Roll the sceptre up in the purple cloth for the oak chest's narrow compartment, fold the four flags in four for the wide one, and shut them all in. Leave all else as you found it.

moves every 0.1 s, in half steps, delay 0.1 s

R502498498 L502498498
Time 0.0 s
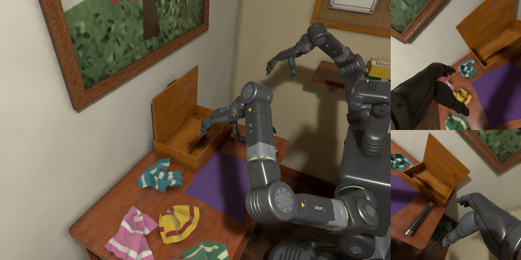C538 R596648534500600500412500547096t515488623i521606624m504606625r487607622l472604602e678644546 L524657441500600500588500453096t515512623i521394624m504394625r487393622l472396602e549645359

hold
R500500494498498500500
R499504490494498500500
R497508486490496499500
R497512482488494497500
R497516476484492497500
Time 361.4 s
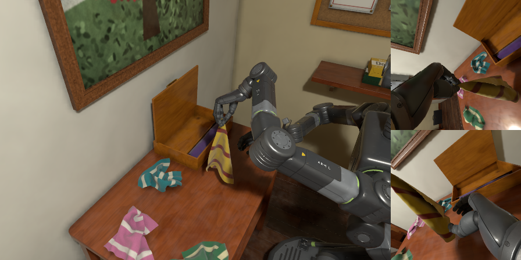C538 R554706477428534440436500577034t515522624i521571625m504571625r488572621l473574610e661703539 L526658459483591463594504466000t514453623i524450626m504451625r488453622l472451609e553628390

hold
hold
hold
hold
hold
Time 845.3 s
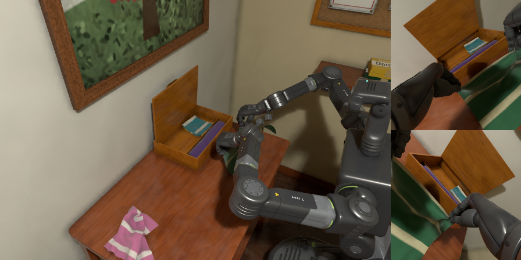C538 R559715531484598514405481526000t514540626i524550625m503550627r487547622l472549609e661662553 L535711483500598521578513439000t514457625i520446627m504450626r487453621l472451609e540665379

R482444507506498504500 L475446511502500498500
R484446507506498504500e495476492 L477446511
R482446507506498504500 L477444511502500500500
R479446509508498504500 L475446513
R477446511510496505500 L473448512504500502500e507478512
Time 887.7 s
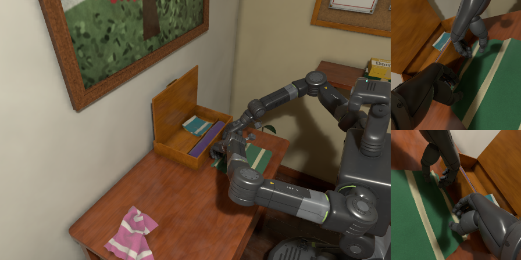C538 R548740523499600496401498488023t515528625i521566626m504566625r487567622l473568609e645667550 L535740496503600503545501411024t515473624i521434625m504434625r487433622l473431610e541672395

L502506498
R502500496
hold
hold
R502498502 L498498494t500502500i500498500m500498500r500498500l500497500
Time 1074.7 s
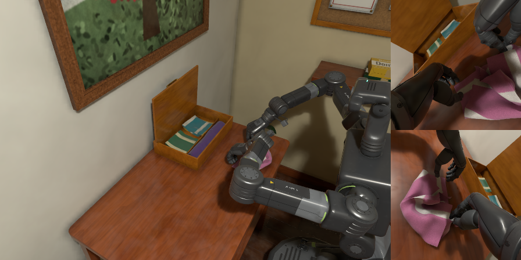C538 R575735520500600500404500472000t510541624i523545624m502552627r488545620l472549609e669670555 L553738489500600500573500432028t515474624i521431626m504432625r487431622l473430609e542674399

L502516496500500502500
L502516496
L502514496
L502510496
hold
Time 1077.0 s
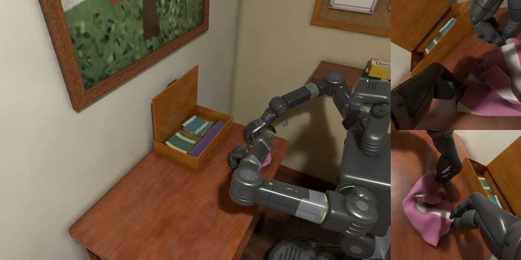C538 R575735520500600500404500472000t510541624i523545624m502552627r488545620l472549609e669670555 L554742489499600500573501432000t515462626i521448626m504449626r487452621l472451610e542677399

Lt502479493i499512496m501505497
Lt502475490i498515494m501507496
hold
hold
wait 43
R500496498 L500498494
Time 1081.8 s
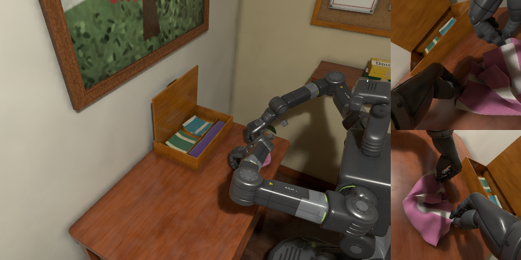C538 R575735520500600500404500472000t510541624i523545624m502552627r488545620l472549609e669670555 L554742489499600500573501431000t514460625i519447626m504449626r487453621l472451610e542677399

R500492498500502500500 L498492492
R500488498 L499480490e500482494
R500486498502504500500 L499470488
R500484498502504500500 L501464488m500507497
R498484498500504500500 L499466488
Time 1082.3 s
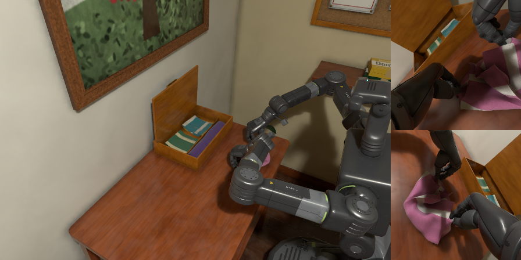C538 R575733520500600500403500474000t510541624i523545624m502552627r488545620l472549609e670669555 L554738487499600500573500432000t514460625i519447626m504449626r487453621l472451610e542674398

R498480498500504500500 L497466488
R498476498500506500500 L497468486
R500474498500506500500 L499468484
R500474498500506500500 L499468484
R500472500500506500500 L497468486
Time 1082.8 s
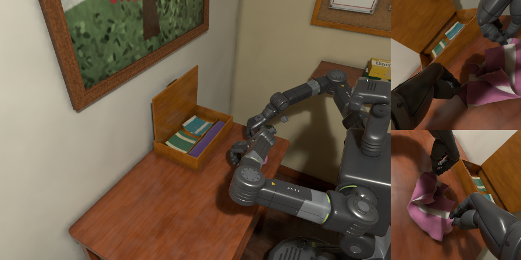C538 R574728520500600500402500479000t510541624i523545624m502552627r488545620l472549609e670668555 L553729484499600500573500432000t514460625i519447626m503449626r487453621l472451610e541670394

R500472500500506500500e500484496 L497468486e501478486
R500472498500508500500 L497468484
R500472498502506500500 L497470484
R500476498502506498500 L497474486
R500482498 L499482490
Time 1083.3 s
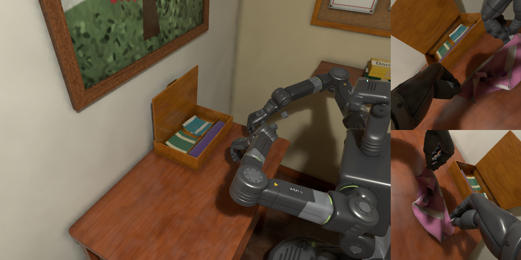C538 R574721521500600500401500485000t510541624i523545624m502552627r488545620l472549609e671664554 L552722481499600500573500432000t514460625i519447626m503449626r487453621l472451610e541665390

R500490498500502500500 L498490494
hold
hold
hold
hold
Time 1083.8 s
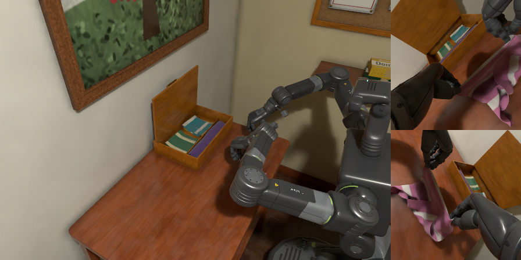C538 R574720521500600500401500486000t510541624i523545624m502552627r488545620l472549609e670664554 L552720480499600500573500432000t514460625i519447626m503449626r487453621l472451610e541664388

hold
hold
hold
hold
hold
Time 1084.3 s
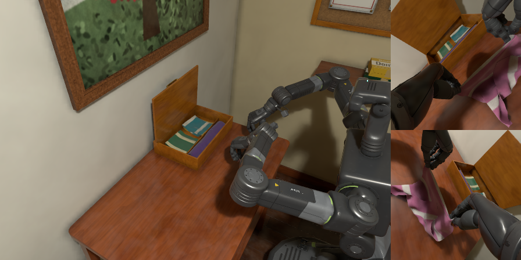C538 R574720521500600500401500486000t510541624i523545624m502552627r488545620l472549609e670664554 L552720480499600500573500432000t514460625i519447626m503449626r487453621l472451610e541664388

R504488496 L502488496
R506478494500500498500 L506478494
R508466495 L508466493498500498500
R510460493500500496500 L511460491
R510456493 L512456493498502498500
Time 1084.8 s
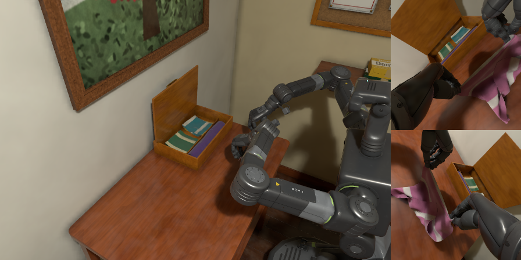C538 R575715520501600500401501486000t510541624i523545624m502552627r488545620l472549609e671663554 L553715479501600499573499432000t514460625i519447626m503449626r487453621l472451610e542662388

R511454491500498496500 L512456493498502498500e508472498
R510456493 L512456493498502498500
R510454493502500496500 L513454491498502498500
R513456491 L513456491498500498500
R513456489500500496500e502480494 L513456491498500498500
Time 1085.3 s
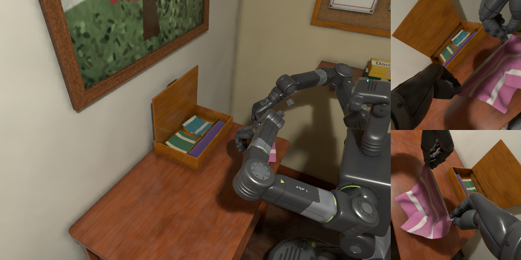C538 R578704519504600501401504486000t510541624i523545624m502552627r488545620l472549609e672659553 L556704478502600498572497431000t514460625i519447626m503449626r487453621l472451610e544656387

R515458491500500496500e506480494 L515458491496502496500
R515458489500500496500e502482494 L517458489
R517458487500500496500e502484494 L519460487496500498500
R519458487500500496500 L519458487496500498500
R519458487502500496500m502489495 L519460487496502496500
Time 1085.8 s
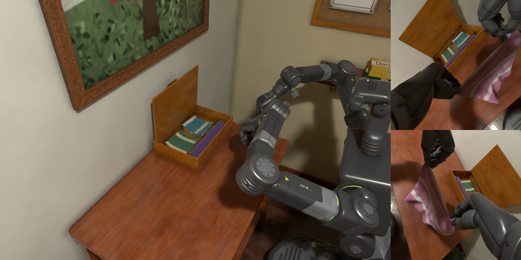C538 R582693516507600501401507486000t510541624i523545624m502552627r488545620l472549609e673654551 L560693475505600495572493430000t514460625i519447626m503449626r487453621l472451610e546650387

R519458487502502494500 L519458487
R519458487 L519460487498500498500
R519458487500500496500 L519458487496500496500
R519460489500500496500 L519460489
R517462489500500494500 L517462489496502498500
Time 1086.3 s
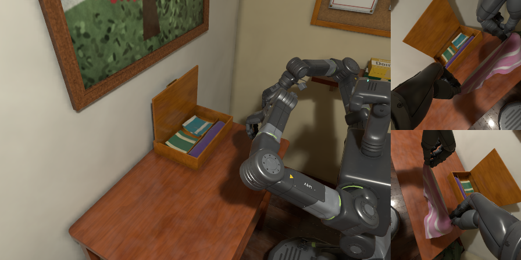C538 R587683513511599502401511487000t510541624i523545624m502551628r488545620l472549609e674650550 L565683473508599492571488430000t514460625i519447626m503449626r487453621l472451610e548645387

R515468489 L515468489498502498500
R511474491500500498500 L511476491498500498500e508484496
R506486494 L506486494
hold
R502498498
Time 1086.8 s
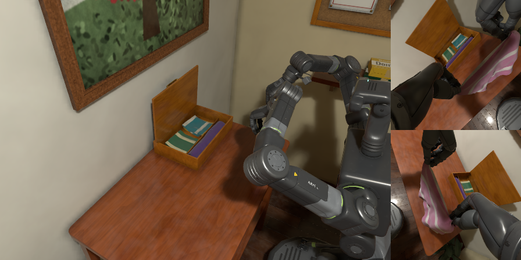C538 R590677512513599502402514488000t510541624i523545624m502551628r488545620l472549609e674648548 L568677471509599490570486430000t514459625i519447626m503449626r487453621l472451610e550641387

hold
hold
hold
hold
hold
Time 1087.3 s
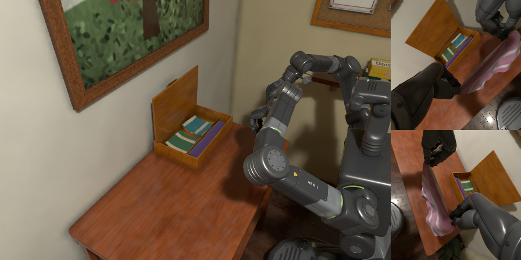C538 R590677512514599502402514488000t510541624i523545624m502551628r488545620l472549609e674648548 L568677471509599490570486430000t514459625i519447626m503449626r487453621l472451610e550641387

hold
hold
hold
hold
hold
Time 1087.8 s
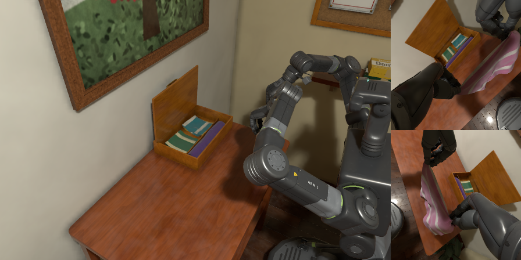C538 R590677512514599502402514488000t510541624i523545624m502551628r488545620l472549609e674648548 L568677471509599490570486430000t514459625i519447626m503449626r487453621l472451610e550641387

hold
hold
hold
hold
hold
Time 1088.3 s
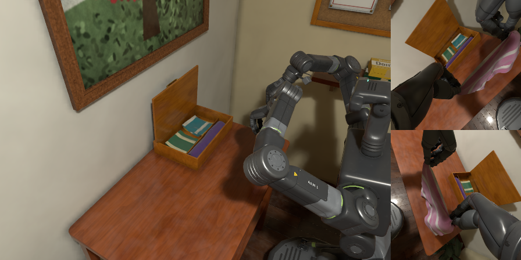C538 R590677512514599502402514488000t510541624i523545624m502551628r488545620l472549609e674648548 L568677471509599490570486430000t514459625i519447626m503449626r487453621l472451610e550641387

hold
hold
R504502494500500498500 L506502494
R510508493e508498498 L513508491
R517514489500500498500 L521514485498500498500
R523516485500500498500 L525518484
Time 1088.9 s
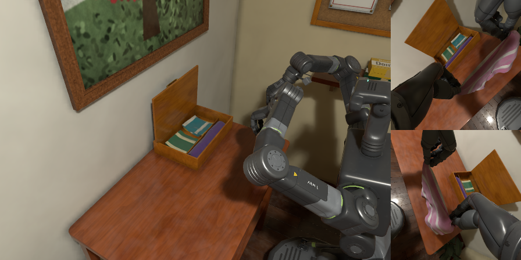C538 R591678512515599502402515488000t510541624i523545624m502551628r488545620l472549609e675647548 L569678471509599490570486430000t514459625i519447626m503449626r487453621l472451610e550641387

R523520485502500496500 L527522484498500498500
R521524487 L525524484498500498500
R513528491500500498500 L519528487498500498500
R504532494 L508532493
R494532502 L496532500
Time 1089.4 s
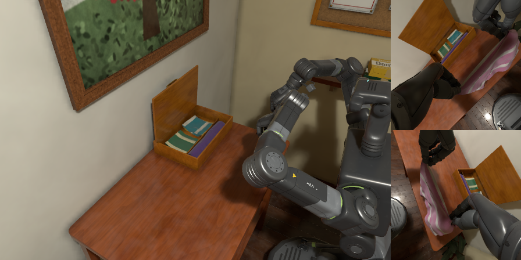C538 R596684509517599503402517488000t510541624i523545624m502551628r488545620l472549609e678650549 L576684467511599488570484430000t514459625i519447626m503449626r487453621l472451610e549643386

R486528507 L486528505
R477522509500500504500 L477524509502500502500
R473520510500500506500 L473520510504500504500
R473518512500500506500e492504502 L473516510504500504500
R473516514500500506500 L473516510504500504500
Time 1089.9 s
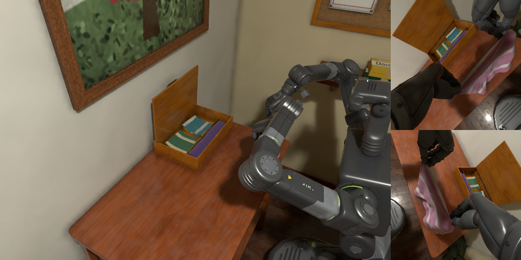C538 R591692511515599502402515488000t510541624i523545624m502551628r488545620l472549609e676653551 L572692470510599489570485430000t514459625i519447626m503449626r487453621l472451610e547647387

R473516514 L473518510506500504500e494510496
R473520512500500504500 L473520510
R473522512500500504500 L475522511504500502500
R475522513500500504500 L475524511
R475522513500500506500 L475524511504500504500
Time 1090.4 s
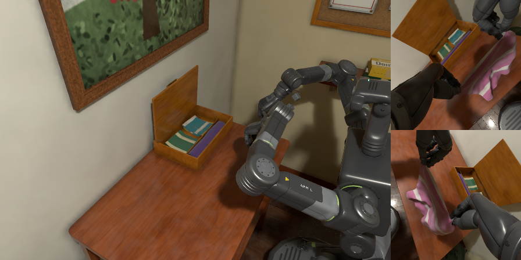C538 R584698515511599501401511488000t510541624i523545624m502551628r488545620l472549609e673654551 L564698473507599492570489430000t514459625i519447626m503449626r487453621l472451610e545651387

R475522511 L475522511
R477522511502500504500 L475522511504500502500
R475524511502500504500 L473524510504500502500
R475524513500500504500 L473524510504500504500
R475524513500500504500 L475524511
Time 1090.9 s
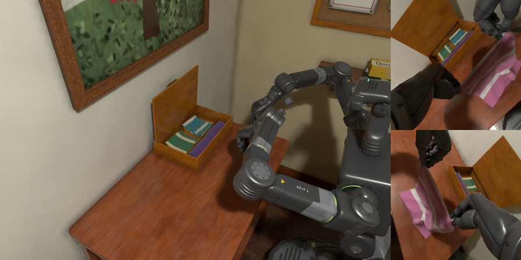C538 R577704519508600501401508488000t510541624i523545624m502551628r488545620l472549609e669657552 L557704477505600495571493429000t514460625i519447626m503449626r487453621l472451610e544656387

R477522513500500504500 L477524511502500502500
R479524511500500504500 L477526511502500502500
R477526509500500504500 L477526509504500504500e498510504
R477526509500500504500e486506499 L479526509e498514504
R479526509500500504500e486504499 L479526509502500502500e496518504
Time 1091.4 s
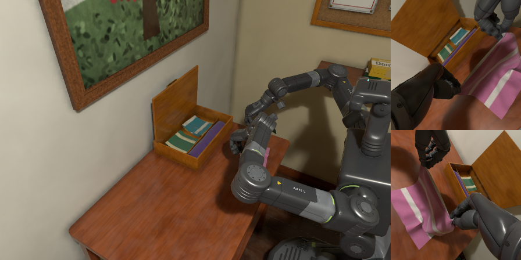C538 R570712523505600501401505488000t510541624i523545624m502551628r488545620l472549609e665660553 L551712481503600497570496429000t514460625i519447626m503449626r487453621l472451610e542660388

R479526511 L479526509502500502500e496518504
R479528511500500504500 L477528509504500502500
R479528509 L477528509504500502500
R481528509500500504500 L479528509
R481526509 L479526509502500502500
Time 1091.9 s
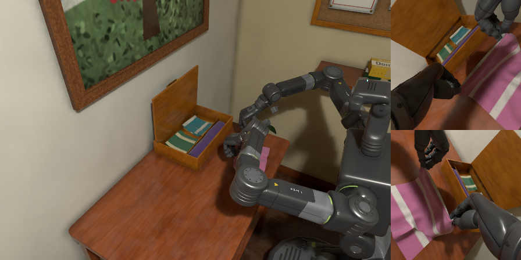C538 R564720526502600500401502488000t510541624i523545624m502551628r488545620l472549609e661662553 L545720484501600499570498429000t514460625i519447626m503449626r487453621l472451610e541665390

R483520509 L484522505502500502500
R488514505500500502500 L488516503
R494506502
hold
hold
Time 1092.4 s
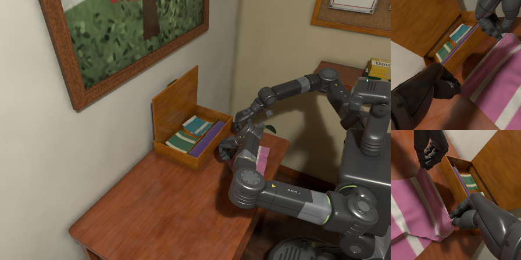C538 R560725528500600500401500488000t510541624i523545624m502551628r488545620l472549609e659665553 L541725486500600500571500429000t514460625i519447626m503449626r487453621l472451610e541669391

hold
R498502498 L496502498502498502500
R492508502502498502500 L494508500
R488514503502496502500 L492516502500498500500
R486516507500496502500 L488520503500496500500
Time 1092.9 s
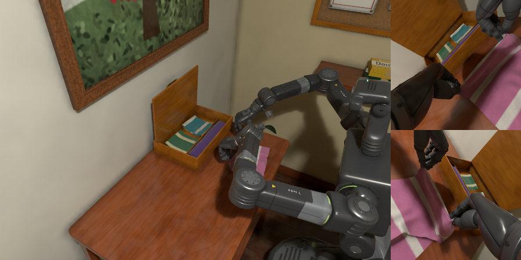C538 R559726528500600500401500487000t510541624i523545624m502551628r488545620l472549609e658665553 L540726486499600500571501430000t514460625i519447626m503449626r487453621l472451610e541669391

R484518507500496502500 L488522503502496502500
R484520507500496502500 L488522503502496502500
R484520505500496502500 L488522501502494502500e501508510
R486522505500496502500 L488524501502494502500
R488522503500496502500 L488524501502494502500
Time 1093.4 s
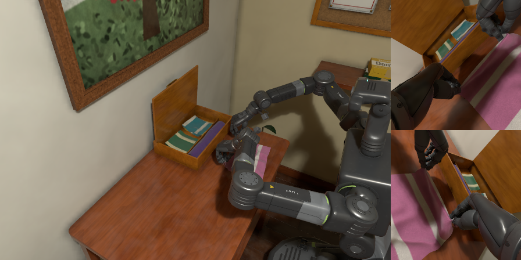C538 R555732530498600500401498484000t510541624i523545624m502551628r488545620l472549609e654668553 L537732488498600501574502433000t514460625i519447626m503449626r487453621l472451610e541673393

R488524503500496504500e488512499 L488524501502494500500
R488524503500496504500e490512499 L490522503502494500500
R490522503500496504500e490516499 L490524503500494502500
R492518502e488512497 L492518502500494502500
R496514502500498502500 L496514500
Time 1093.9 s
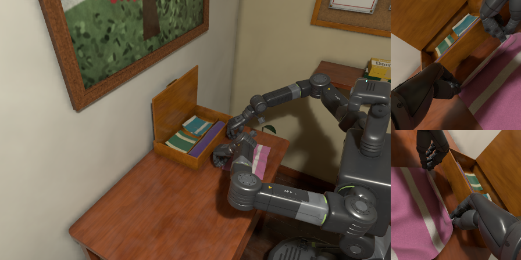C538 R551738532496600499402496480000t510541624i523545624m502551628r488545620l472549609e651672552 L533739489497600502577503437000t514460625i519447626m503449626r487453621l472451610e541676395

R498506500 L496506498502498500500
hold
hold
hold
R502498498502502498500 L500500496498496500500
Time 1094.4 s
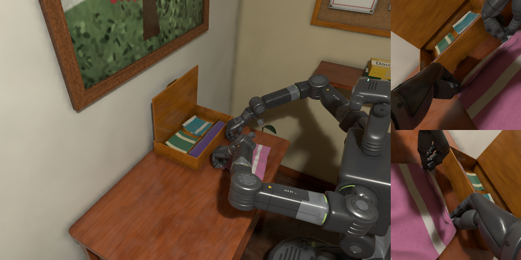C538 R550741532495600499402495479000t510541624i523545624m502551628r488545620l472549609e650673552 L533741490497600502578504438000t514459625i519447626m503449626r487453621l472451610e541678395

R502502498502504496500 L500502496498492498500
R500504498500504494500 L500502498496490496500
R500504498500504492500 L500504498496490496500
hold
hold
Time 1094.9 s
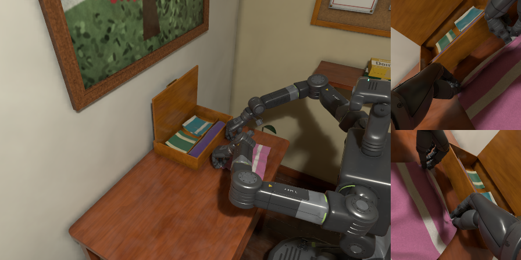C538 R550741532499600500402499482000t510541624i523545624m502551627r488545620l472549609e648672551 L533741490499600500582501443000t514459625i519447626m503449626r487453621l472451610e542678397

R504502498m502490495r499501500 L502504496t503478491l500499500
R506502498t506510496i498500500m501499498r498509502l498507502 L504504494t502489495i502505498m501498499r499492502l499493501
R508502498t505489500i499518503m501516499r498524503l498522502 Lt501511500i503484502m501481501r499482502l498480502
R510502499t505474500i499531502m501526498r499533502l500530500 L506502494t500526500i502476500m501472500r498470501l499472501
R510498499t505470501i499529501m501526499r500522500 L508500495t500529500i500476500m500475500r501478500l502473499
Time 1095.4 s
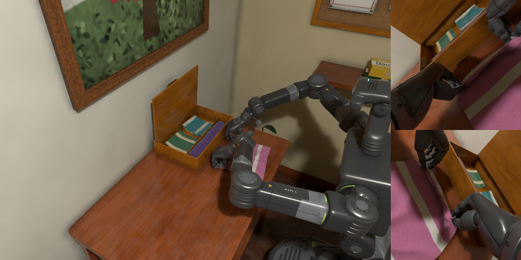C538 R551742532500600500402500482002t513538624i522553626m503558626r486560623l470562611e649672552 L533742489500600500583500444005t515462624i521444626m504440626r486441623l470439611e542678397

R508498498t501479500i498524498m501518499r502510498 L506502494i500477497m500484498r502488499l502484498
R506498498i497520496m501507499r501506499l501506499 L506500494t500509499i500483496m500494499r502493499l502493498
R506498498t500498500i498515496 L506500494t500502500i500486497m500498500
R508496498i500503500 L506498494i500496500
R510496497i502494502l501501500 L506498494i500504502l500499500
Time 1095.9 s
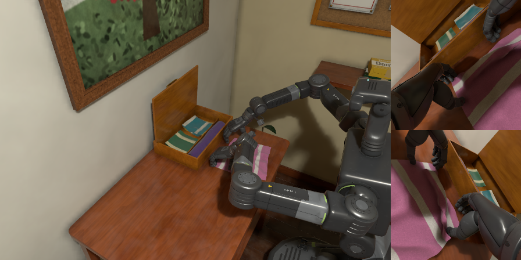C538 R553742533500600500402500482057t515513624i519589623m504581625r488580622l472582609e650672552 L534742488500600500583500444056t515487624i521412623m504419625r488420622l473418609e541678397

R508498498t500501500 L506498494i500508502
R508498498 L506498494m500501500
R508498498 L506498494t500496500i500501501r500503500l500504500
R508498498 L506498494t501491499i500502500m500502499r500504500
R506498498 L506498494t501489499i500503500m500503500
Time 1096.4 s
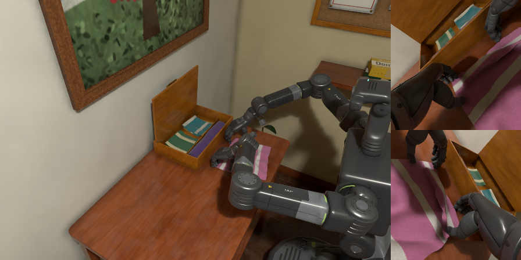C538 R555742533500600500402500482052t515514624i521581625m504581625r487580622l473583609e652672553 L536742487500600500583500444051t515485625i521418625m504419625r488421622l473419609e541678396

R508498498t500499500 L506498494t500493499i500503500r500503500l500502500
L504498494t500498500i500502500m500503500r500503500l500503500
R506498498 Li500502500m500503500r500504500l500504500
L502498496l500504500
Lt500501500i500501500
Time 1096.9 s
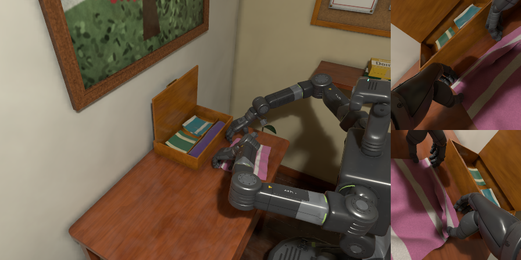C538 R557742533500600500402500482052t515513624i521581625m504581625r487580622l473583609e654672553 L537742486500600500583500444040t515478624i521422625m504424625r488426622l472424609e541678396

R500498498t499499500 Lm500501500r500502500l500502500
hold
R500496498
R500492498 Lt500501500
R500486498
R502478496
R502474496t501500500
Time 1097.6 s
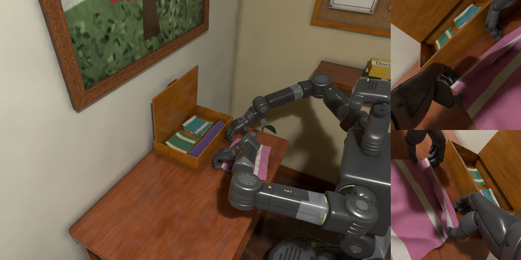C538 R556741533500600500402500482053t514513624i521581625m504581625r487580622l473583609e654672553 L537742486500600500583500444040t515479624i521423625m504425625r488429622l472426609e541678396

R502472496
R502474496
R500478496
R500482496
hold
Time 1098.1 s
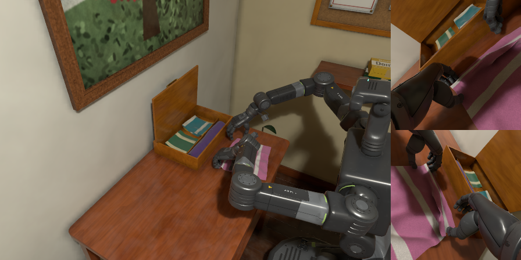C538 R557735533500600500402500482053t515513624i521581625m504581625r487580622l473583609e655670553 L537742486500600500583500444040t515479624i521423625m504425625r488429622l472426609e541678396

hold
R500498498
hold
Rt500503500i500497500m500498500r500497500l500498500
R508496495500502500500t500505500i500495500m500496500r500495500l500496500e504494500
R517494491500504500500m500496500r500495500l500496500e508490500
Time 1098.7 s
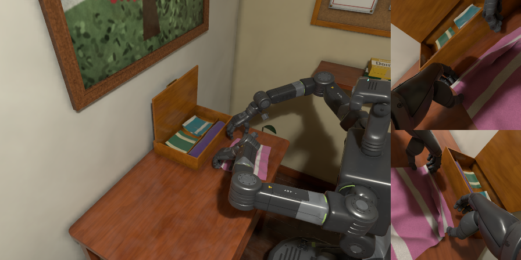C538 R557734533500600500402500482051t515514624i521580625m504580625r487579622l473582609e655670553 L537742486500600500583500444040t515479624i521423625m504425625r488429622l472426609e541678396

R527492490502504500500t500505500i500495500m500496500r500494500l500496500
R533492486500504500500t500504500i500496500m500496500r500494500l500496500
R537492484500506500500t500504500i500496500m500496500r500494499l500496500
R537494484500506500500t500504500i500496500m500496500r500494500l500496500
R537492484500506500500t500504500i500496500m500496500r500494500l500496500
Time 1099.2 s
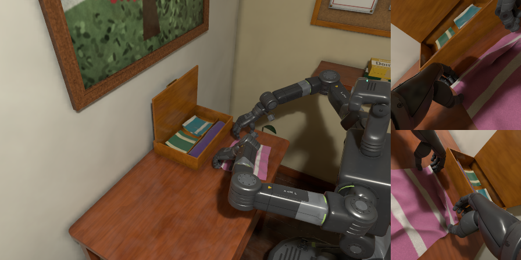C538 R564732530500600500401500487038t515521624i521573625m504573625r488570622l473575609e662668554 L537742486500600500583500444040t515479624i521423625m504425625r488429622l472426609e541678396

R537492484500506500500t499504500i500496500m500496500r500495500l500496500
R537494484500506498500t499504500i500496501m500496501r500494500l500495500
R537496484500506498500t500504500i500496501m500496501r500494500l500495500
R535502484500506498500t500505500i500496500m500496500r500495500l500495500e526498502
R533508482500506498500t500505500i500493500m500494500r500494500l500495500e520496501
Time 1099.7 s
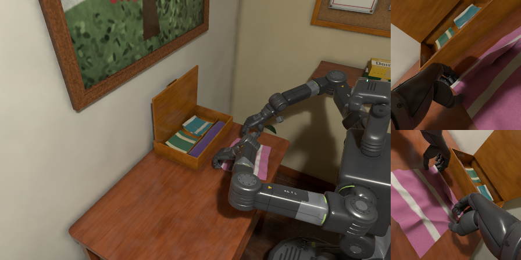C538 R574732527500600500400500493026t515526625i521567626m504568626r487561622l472568609e670669555 L537742486500600500583500444040t515479624i521423625m504425625r488429622l472426609e541678396

R531514482500506498500t500505500i500493500m500494500r500494500l500495500e516504499
R529518484500506496500t500505500i500494500m500495500r500494500l500495500
R529518484500504496500t500505500i500493500m500494500r500494500l500495500
R527518484500504498500t500505500i500493500m500494500l500495500
R523514485500504498500t500505500i500493500m500494500l500494500
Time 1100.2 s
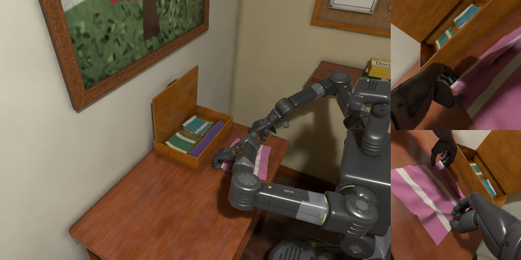C538 R582736523502600500400502498010t515534625i521557626m504559626r487553622l472561609e675670555 L537742486500600500583500444040t515479624i521423625m504425625r488429622l472426609e541678396

R519510489500504498500t500505500i500494500m500494500l500494500
Rt500505500m500494500l500495500
R502500496t500505500
Rt500504499i500498499m500498499
Rt501509497i499496498m500498498
